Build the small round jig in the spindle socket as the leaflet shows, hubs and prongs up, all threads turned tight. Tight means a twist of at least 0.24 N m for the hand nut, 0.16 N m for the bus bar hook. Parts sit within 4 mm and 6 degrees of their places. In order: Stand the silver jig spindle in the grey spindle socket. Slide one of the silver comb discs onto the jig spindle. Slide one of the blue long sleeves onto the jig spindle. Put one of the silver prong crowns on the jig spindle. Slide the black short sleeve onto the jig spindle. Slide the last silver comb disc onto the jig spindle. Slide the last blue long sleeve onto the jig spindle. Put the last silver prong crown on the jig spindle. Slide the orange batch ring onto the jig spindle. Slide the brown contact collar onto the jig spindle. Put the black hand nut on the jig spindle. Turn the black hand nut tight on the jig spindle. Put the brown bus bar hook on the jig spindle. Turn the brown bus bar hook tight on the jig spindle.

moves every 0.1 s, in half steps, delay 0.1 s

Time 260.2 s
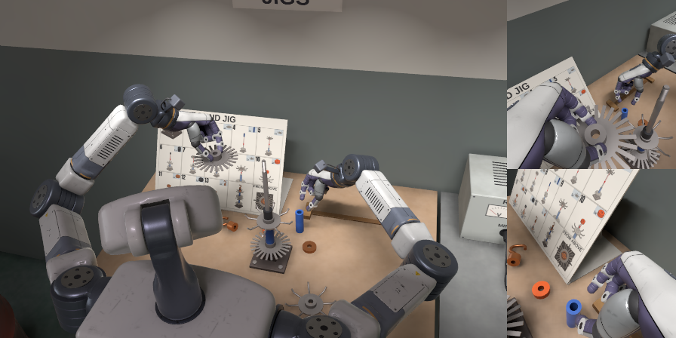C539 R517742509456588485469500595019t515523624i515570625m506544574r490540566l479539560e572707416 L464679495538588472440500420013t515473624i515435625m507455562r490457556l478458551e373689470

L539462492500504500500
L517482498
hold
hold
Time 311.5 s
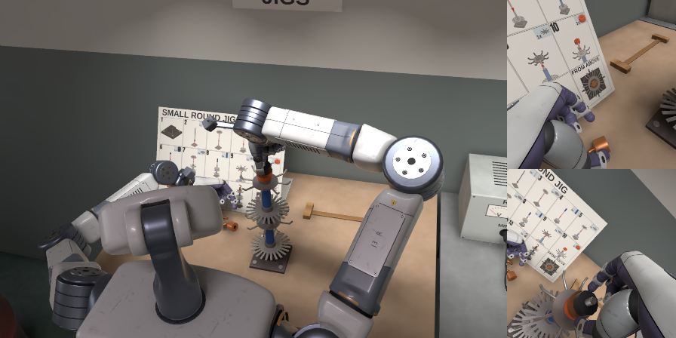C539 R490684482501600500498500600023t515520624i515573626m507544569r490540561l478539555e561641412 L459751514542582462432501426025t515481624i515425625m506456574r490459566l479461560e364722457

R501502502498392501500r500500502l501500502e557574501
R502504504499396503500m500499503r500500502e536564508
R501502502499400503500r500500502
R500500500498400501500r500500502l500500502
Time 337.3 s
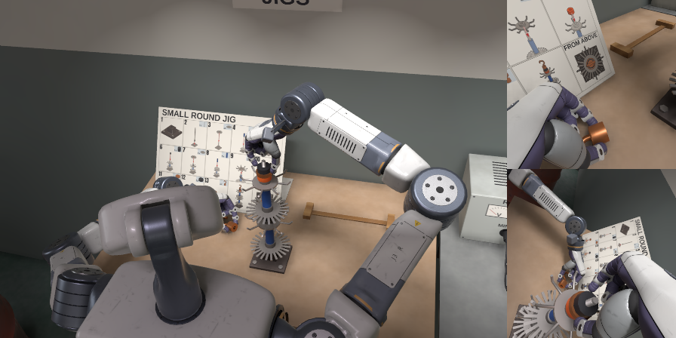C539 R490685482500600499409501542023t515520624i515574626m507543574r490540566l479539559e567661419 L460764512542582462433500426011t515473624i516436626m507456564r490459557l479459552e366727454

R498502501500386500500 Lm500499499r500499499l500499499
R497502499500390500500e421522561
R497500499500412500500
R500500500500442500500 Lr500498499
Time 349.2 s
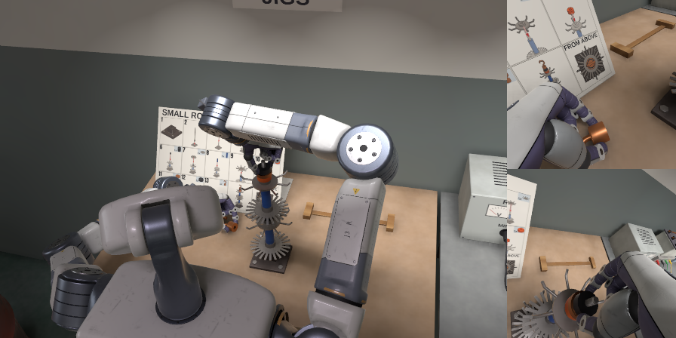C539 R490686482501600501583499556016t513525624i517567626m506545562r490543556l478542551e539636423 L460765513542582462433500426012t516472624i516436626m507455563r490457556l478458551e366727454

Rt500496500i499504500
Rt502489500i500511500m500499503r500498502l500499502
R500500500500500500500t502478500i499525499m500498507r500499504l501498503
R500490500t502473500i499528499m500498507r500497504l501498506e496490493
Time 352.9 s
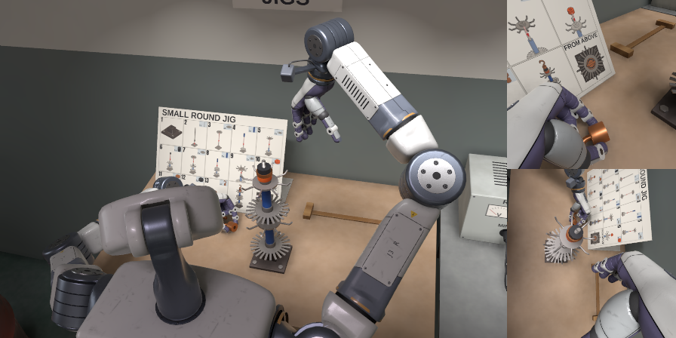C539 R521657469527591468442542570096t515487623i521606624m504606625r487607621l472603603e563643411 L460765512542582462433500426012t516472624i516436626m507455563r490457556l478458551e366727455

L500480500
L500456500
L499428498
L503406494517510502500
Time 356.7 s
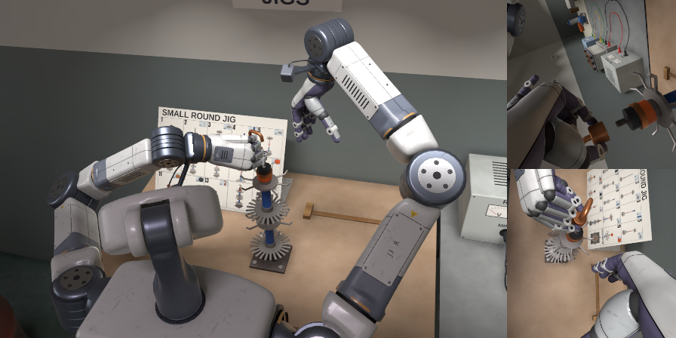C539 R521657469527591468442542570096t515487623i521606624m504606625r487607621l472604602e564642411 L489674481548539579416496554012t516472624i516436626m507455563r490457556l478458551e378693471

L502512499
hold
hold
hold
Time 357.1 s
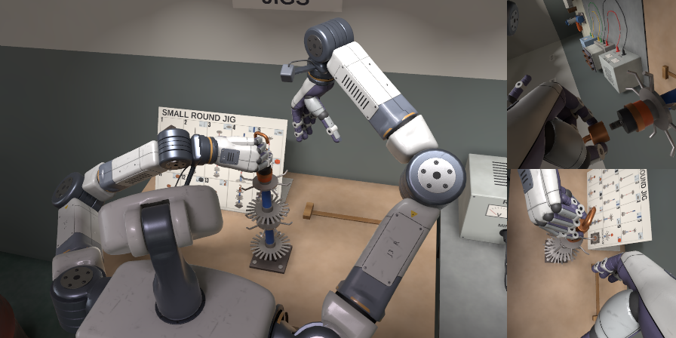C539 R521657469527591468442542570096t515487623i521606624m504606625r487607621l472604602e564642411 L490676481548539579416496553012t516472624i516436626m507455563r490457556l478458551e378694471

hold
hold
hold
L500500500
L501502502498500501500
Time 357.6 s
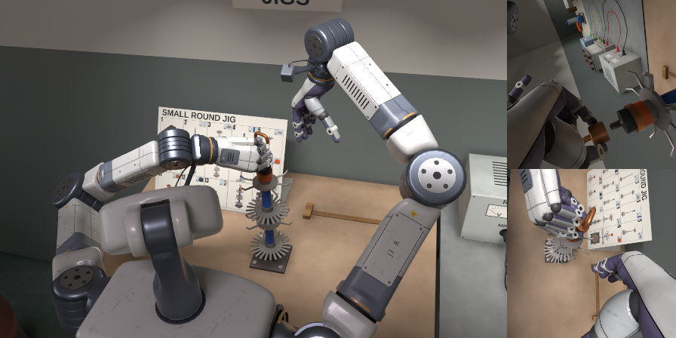C539 R521657469527591468442542570096t515487623i521606624m504606625r487607621l472604602e564642411 L490676481548539579416496554012t516472624i516436626m507455563r490457556l478458551e378694471

L503506501
L502508499
L499508498
hold
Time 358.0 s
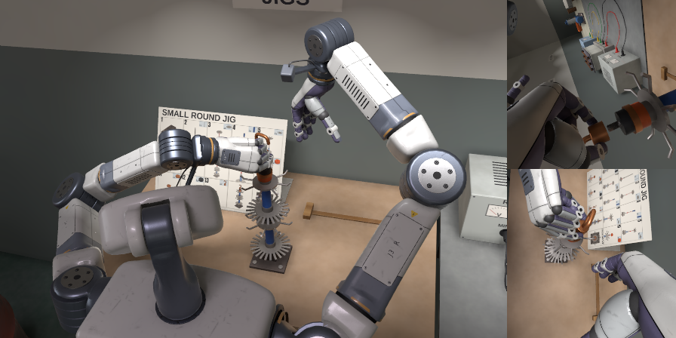C539 R521657469527591468442542570096t515487623i521606624m504606625r487607621l472604602e564642411 L490677482548540578416496554012t516472624i516436626m507455563r490457556l478458551e378695471

L500504500
L500504500
L500508500
L500500500
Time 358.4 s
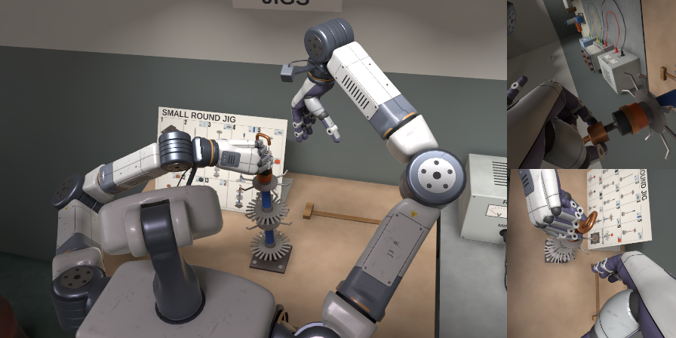C539 R521657469527591468442542570096t515487623i521606624m504606625r487607621l472604602e564642411 L490678482548539578416496554012t515472624i516436626m507455563r490457556l478458551e377695471

hold
hold
hold
hold
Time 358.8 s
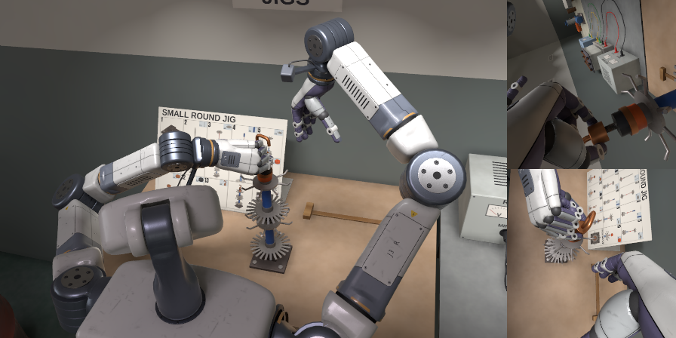C539 R521657469527591468442542570096t515487623i521606624m504606625r487607621l472604602e564642411 L490678482548540578416496554012t515472624i516436626m507455563r490457556l478458551e377695471

hold
hold
L500488500
L496476500
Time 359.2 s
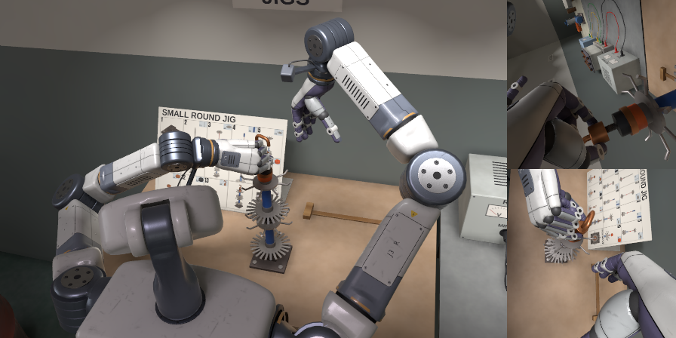C539 R521657469527591468442542570096t515487623i521606624m504606625r487607621l472604602e564642411 L490678482548540578416496554012t515472624i516436626m507455563r490457556l478458551e378694471

L478474505
L460480510
L458486511
L469492510
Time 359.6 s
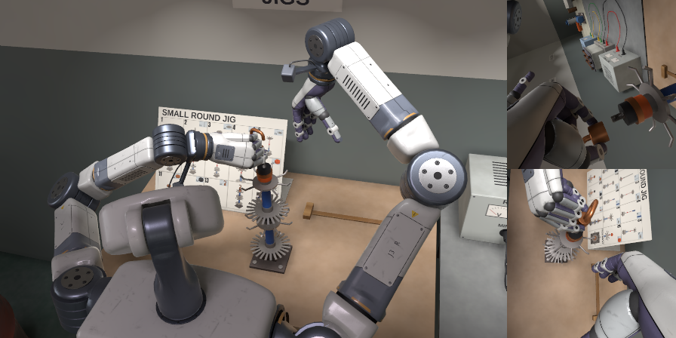C539 R521657469527591468442542570096t515487623i521606624m504606625r487607621l472604602e564642411 L485673483548540578416496553012t515472624i516436626m507455563r490457556l478458551e372693469

L485496506
hold
L500500500
Lt502482495
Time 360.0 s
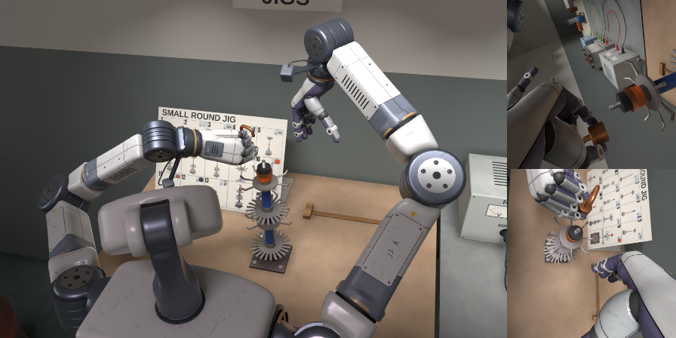C539 R521657469527591468442542570096t515487623i521606624m504606625r487607621l472604602e564642411 L482672484548540578416496554012t515472624i516436626m507455563r490457556l478458551e370693469

hold
hold
hold
hold
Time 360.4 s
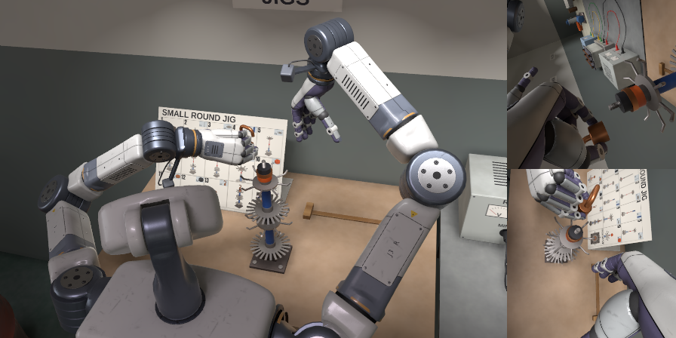C539 R521657469527591468442542570096t515487623i521606624m504606625r487607621l472604602e564642411 L481672484548540578416496554012t516472624i516436626m507455563r490457556l478458551e370693469

L513500495
L525502491499500498500
L536504487
L540506485499500498500
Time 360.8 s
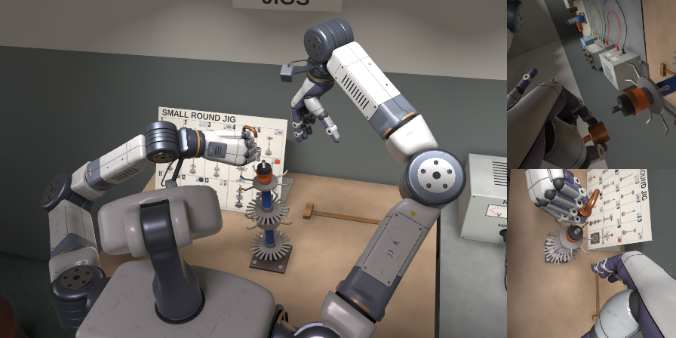C539 R521657469527591468442542570096t515487623i521606624m504606625r487607621l472604602e564642411 L485673483548540578416497554012t516472624i516436626m507455563r490457556l478458551e375693470

L530512488499500498500
L512516493
L501512497
hold
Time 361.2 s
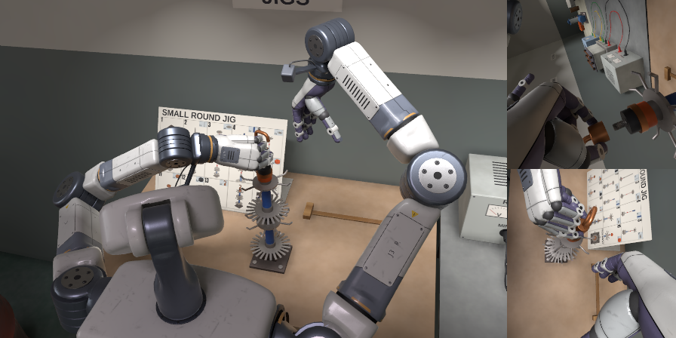C539 R521657469527591468442542570096t515487623i521606624m504606625r487607621l472604602e564642411 L490676481548540578416498553012t516472624i516436626m507455563r490457556l478458551e378694471

hold
hold
hold
hold
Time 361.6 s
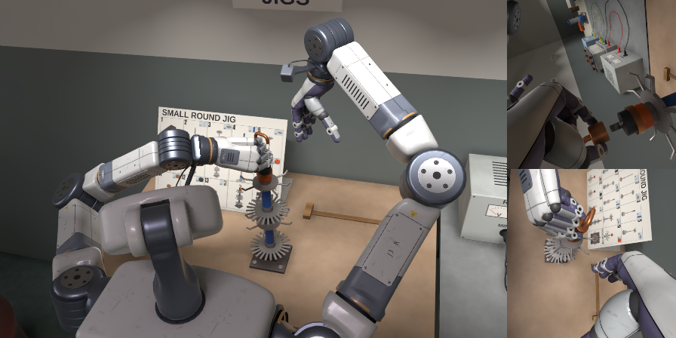C539 R521657469527591468442542570096t515487623i521606624m504606625r487607621l472604602e564642411 L490676481548540578416498554012t516472624i516436626m507455563r490457556l478458551e378694471

hold
hold
L500500500503500501500
L500504500504500503500
L500508500
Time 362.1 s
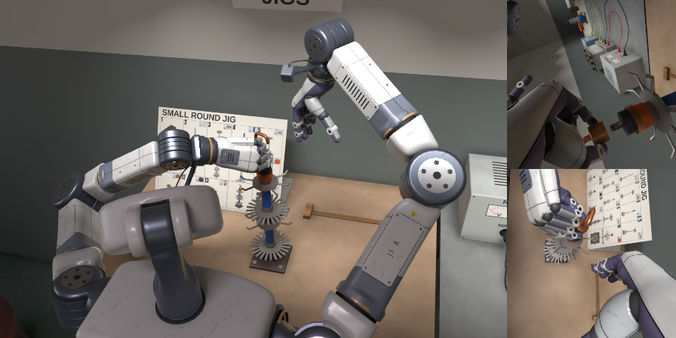C539 R521657469527591468442542570096t515487623i521606624m504606625r487607621l472604602e564642411 L490676481548539579416496554012t516472624i516436626m507455563r490457556l478458551e378694471

L500510500
hold
L500504500
L500504500
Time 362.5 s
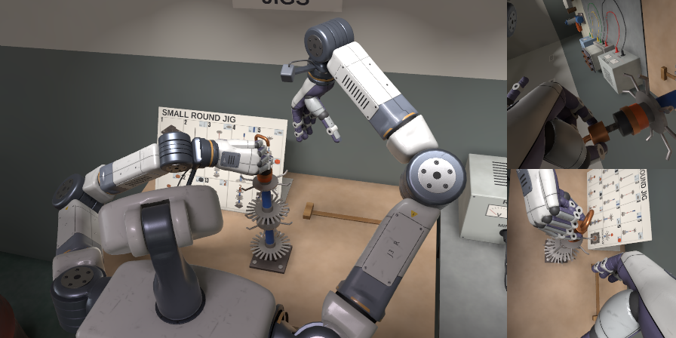C539 R521657469527591468442542570096t515487623i521606624m504606625r487607621l472604602e564642411 L490678481548539579416496553012t516472624i516436626m507455563r490457556l478458551e378695471

L500506500
L500506500
L500506500
L500506500
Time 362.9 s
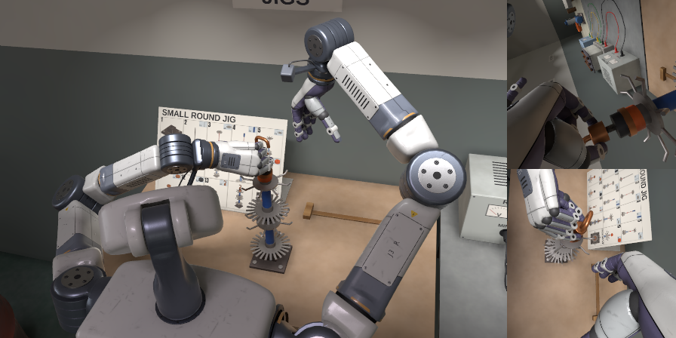C539 R521657469527591468442542570096t515487623i521606624m504606625r487607621l472604602e564642411 L490679481548539579416496554012t516472624i516436626m507455563r490457556l478458551e377696471

L499504498
hold
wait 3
Lt501490497i500510497
L500502500500498500500t500499500i500501500
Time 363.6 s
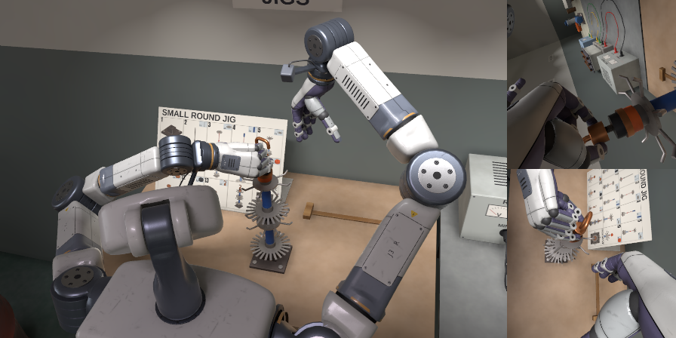C539 R521657469527591468442542570096t515487623i521606624m504606625r487607621l472604602e564642411 L490680481548539579416496553012t516473624i516436626m507455563r490457556l478458551e377696471

Lt500502500i500498500
L500500500500500500500t500503500i501496500
Lt500508500i500490500m500501502r500501502l500501501
L499498498t500516500i500483500m500501506r500502504l500502503
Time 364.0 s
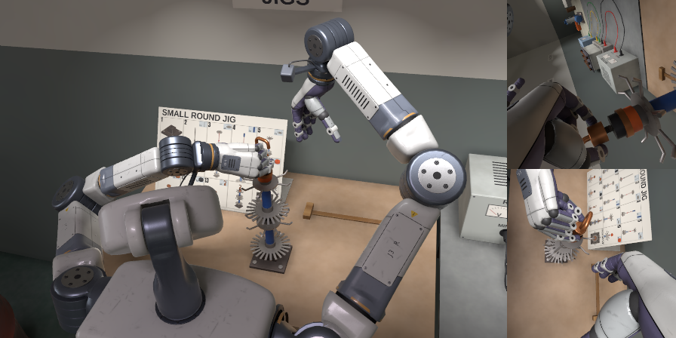C539 R521657469527591468442542570096t515487623i521606624m504606625r487607621l472604602e564642411 L490680481548539579415496553019t515477625i516431626m507456563r490457556l478458551e377696471

L493494488t500513500i499487500m500502507r500503505l501502506
L481486474t500507499i499493499m500501507r500501506l500501504
L462476459493496499500t500501500m500500505
L445470457481488499500m500499504r500500503l500500502
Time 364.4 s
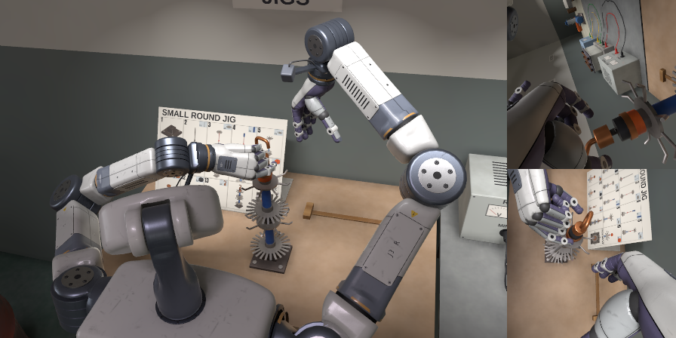C539 R521657469527591468442542570096t515487623i521606624m504606625r487607621l472604602e564642411 L486677476547540579415497552036t515489624i515418625m507457572r490459563l478460556e375694470

L435470476467478497500r500500502
L433476502453470498500r500500502
L433480518446464497500r500500502l500500501
L434482522444464498500
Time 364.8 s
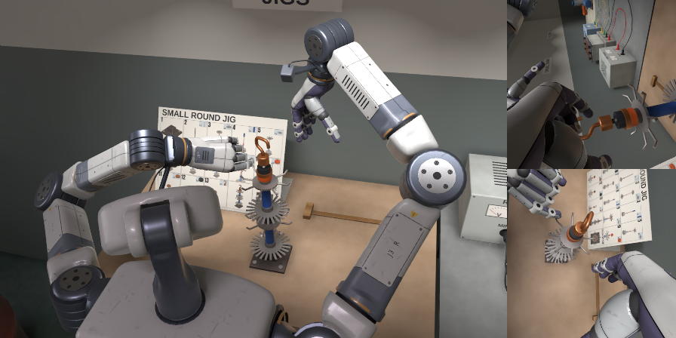C539 R521657469527591468442542570096t515487623i521606624m504606625r487607621l472604602e564642411 L471673474533562571406512533036t515488625i515418625m507456574r490459565l478460558e368688468

L433482523446462497500l501500501
L430482522446462497500
L428480523445462495500
L429482525445464495500l500501501
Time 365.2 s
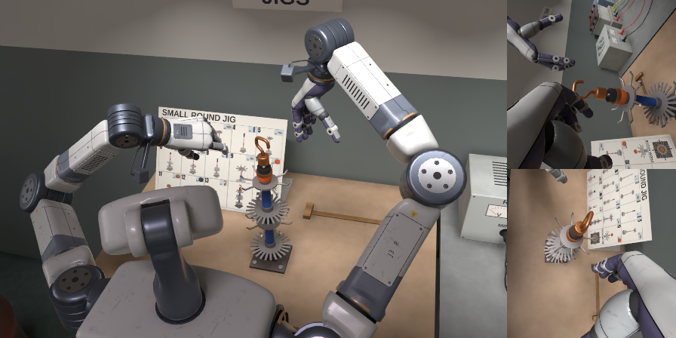C539 R521657469527591468442542570096t515487623i521606624m504606625r487607621l472604602e564642411 L456670478518586548402521499036t515488625i515418625m507456574r490459566l479460559e361684464

L429484525446464497500
L429486525446464497500
L429486525444464498500e473482480
L429486525446464497500
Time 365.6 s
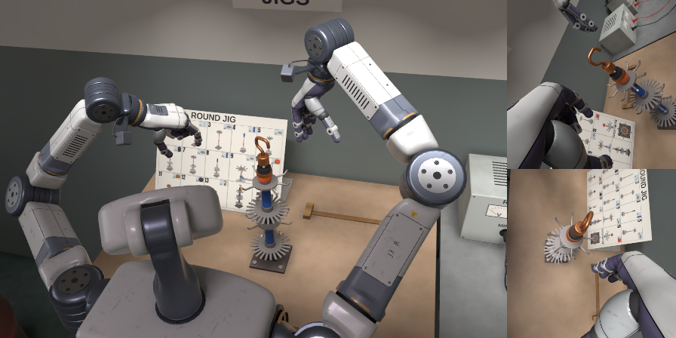C539 R521657469527591468442542570096t515487623i521606624m504606625r487607621l472604602e564642411 L441667482513598514407517466036t515488625i515418625m507456574r490459566l479461560e355682460

L429488525449464498500
L435490524453468498500
L452492517465476498500
L472496511477486499500
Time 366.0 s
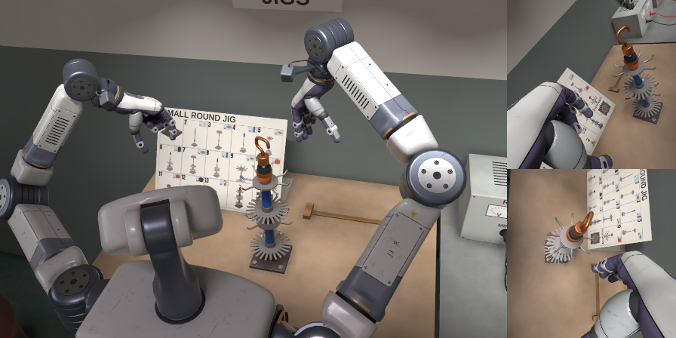C539 R521657469527591468442542570096t515487623i521606624m504606625r487607621l472604602e564642411 L427665485515597484418503442036t515488625i515418625m507456574r490459566l479461560e351680457

L487498505489494501500
hold
hold
hold
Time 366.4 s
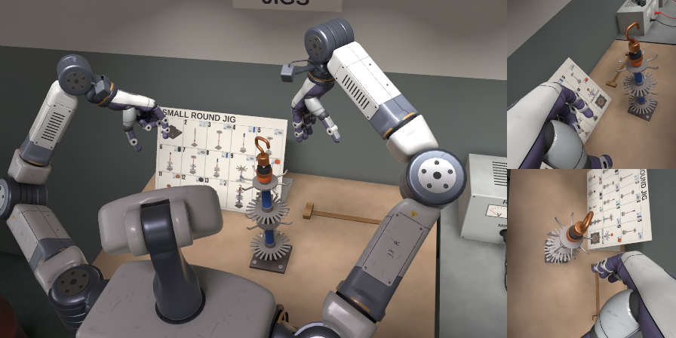C539 R521657469527591468442542570096t515487623i521606624m504606625r487607621l472604602e564642411 L426664486515597479420500440036t515488625i515418625m507456574r490459566l479461560e351680457

R500498500 L500498500
R500486500e500488500 L500488500e499486498
R500470500e500470500 L500470500e497470499
R500456500e500456500 L502454499e500458500
R499450498e498452501 L501448497e503452501
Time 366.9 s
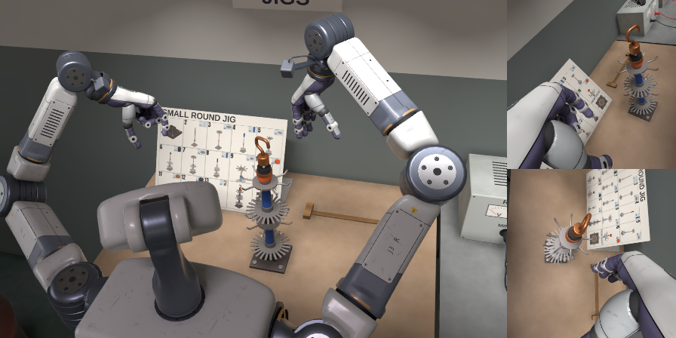C539 R521653469527591467442542570096t515488623i521606624m504606625r487607621l472604602e563637411 L426660486515597480420500440036t515488625i515418625m507456574r490459566l479461560e351674457

R500448500e497452499 L500450500e501452502
R500456500e500456500 L501458502e499458498
R500472500e504466500 L501472502e495468496
hold
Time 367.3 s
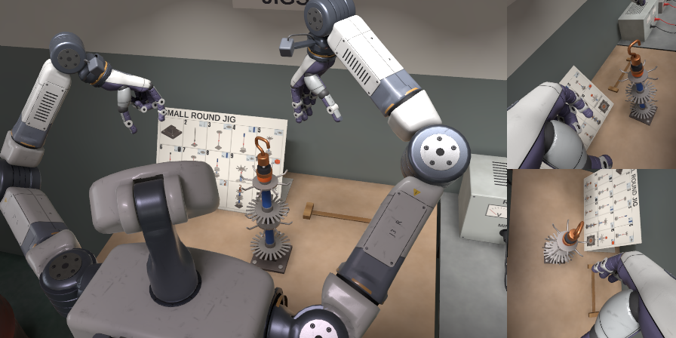C539 R521643469527591468442542570096t515487623i521606624m504606625r487607621l472604602e563628411 L426650486515597480420500440036t515488625i515418625m507456574r490459566l479461560e351665457

hold
hold
hold
hold
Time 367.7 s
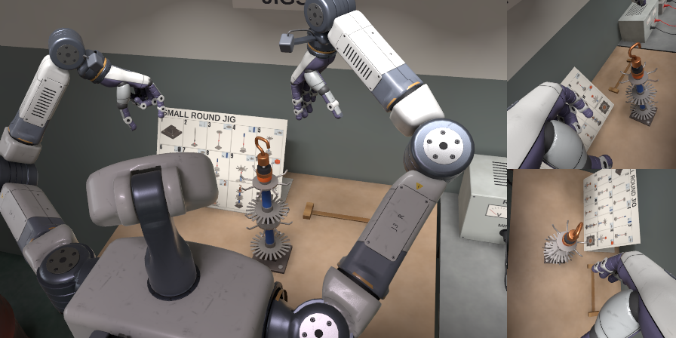C539 R521642469527591467442542570096t515487623i521606624m504606625r487607621l472604602e564628411 L426650486515597480420500440036t515488625i515418625m507456574r490459566l479461560e351665457

L499498498
Rt500507501i500497501m500496500r500496500l500498501
R495502503500494500500t500518501i500488501m500487500r500488500l500491505
R487506505500486500500t500517501r500488500l500492504
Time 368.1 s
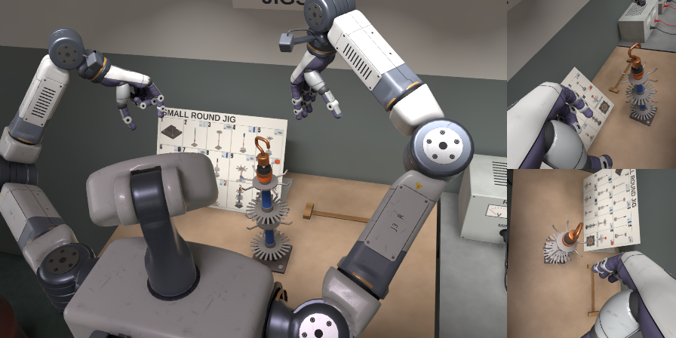C539 R521642469527591468442542570096t515492624i521604625m504604625r487604622l472603603e563628411 L426649485515597480420500440036t515488625i515418625m507456574r490459566l479461560e351665457

R473514508500470500500t500514500i500488500m500488500r500488500l500494503
R459520513500454500500t500514500i500489500m500488500r500488500l501492503
R448524517500444500500t500514500i500488500m500488500r500488500l500492503
R443524517500440500500t500514500i500488500m500488500r500488500l500491502e464512535
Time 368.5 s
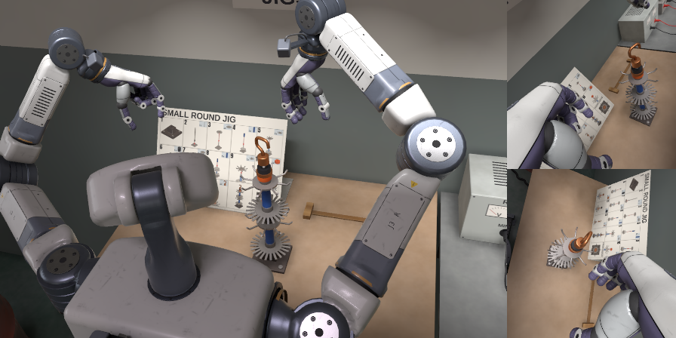C539 R515645472534591476426542553060t515512624i521587625m504587625r487587622l472592608e559630417 L426649485515597480420500440036t515488625i515418625m507456574r490459566l479461560e351665457

R443526517500438500500t500511500i500488500m500488500r500488500l500487500e462512534
R445526516500438500500t500508500i500488500m500488500r500488500l500489500e460514535
R444526514500436500500t500508500i500488500m500488500r500488500l500490500e458516536
R447526515500438500500t500508500i500488500m500488500r500488500l500488500e457510530
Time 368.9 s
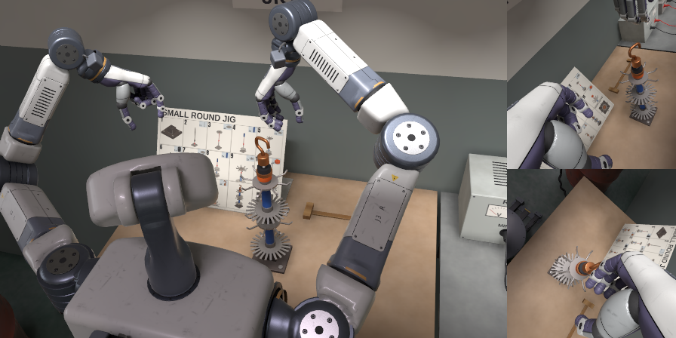C539 R503651476542591493411542515032t515525624i521572625m504572625r487572622l472578609e550633425 L426649485515597480420500440036t515488625i515418625m507456574r490459566l479461560e351665457

R449526514500440500500t501502499i500497499m500499499r500494500e457496521
R451524515500444500500t500499500i500497500m500498500l500497500e458486511
R463516511500458500500t500502500i500497500m500499500r500498500l500495500e468488508
R476512506500472500500t501512497i500491498m500494499l500496500e478500510
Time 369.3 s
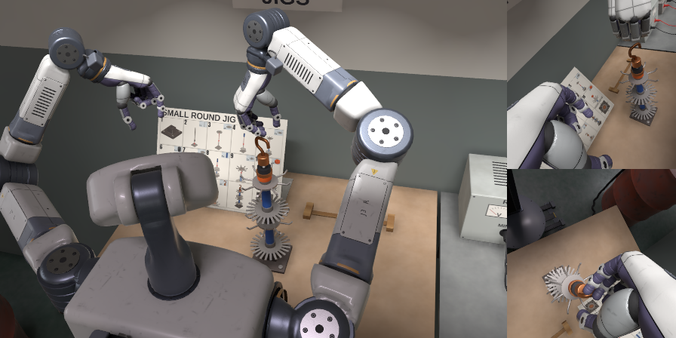C539 R492656480541591511413543477022t515529624i521565625m504566625r487564622l472568609e542631428 L426649486515597480420500440036t515488625i515418625m507456574r490459566l479461560e351665457

R490506503501486502500t500501500i500498500m500498500l500497500e491500505
Rt500502500i500498500m500499500l500499500e498500501
R503500501500500500500t501508498i500495499m500498500
R500500500t500499500i499500500m500500501
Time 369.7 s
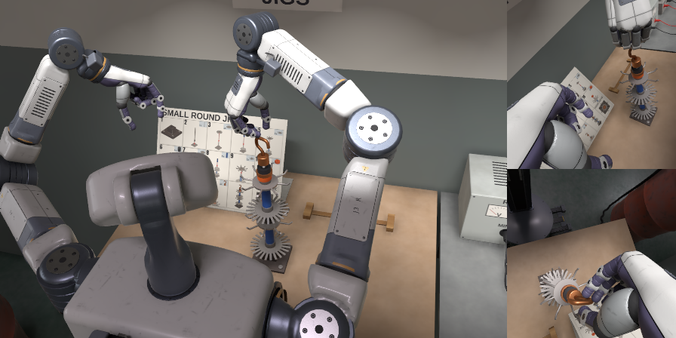C539 R490657480539591515415542469012t515534623i521560625m504562625r487562622l472564609e541632429 L426649486515597480420500440036t515488625i515418625m507456574r490459566l479461560e351665457

Rt500497501i500503500m500500501
R500502500500494500500i500505501
R502506499500480500500
R502508499500468500500
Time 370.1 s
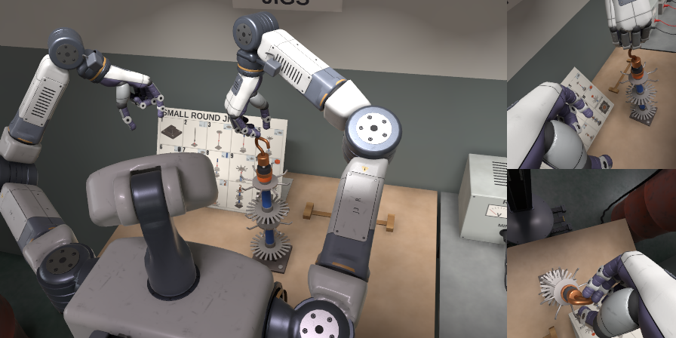C539 R490657480539591516416542466013t515533624i521561625m504562626r487562622l472564609e541632429 L426649485515597480420500440036t515488625i515418625m507456574r490459566l479461560e351665457

R502504499500464500500e495494498
R502508499500460500500e497490495
R504524498500450500500e505510504
R504538498500460500500e511530512
